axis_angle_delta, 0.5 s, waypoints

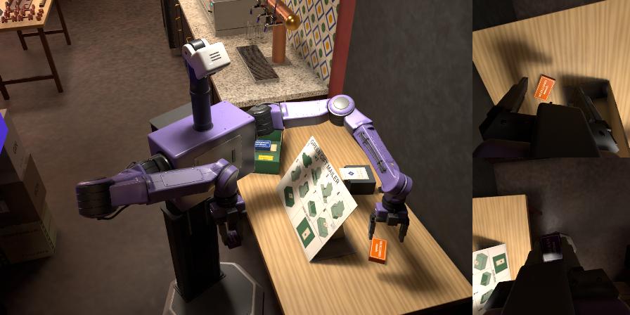R 365 -139 323, 25 -9 -96, -32 -95 0, 38. L 605 335 178, 12 -12 -99, -74 -67 -1, 90. Base. Camera 1013 -631 1279, -61 49 -62, 64 77 -3

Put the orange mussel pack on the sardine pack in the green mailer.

right position: 0.0 0.0 0.0; gripper: 3.0
left position: -1.4 5.7 -7.0; rotation: 0.14 0.18 -0.97 11.7
base: 0.0 0.0 0.0
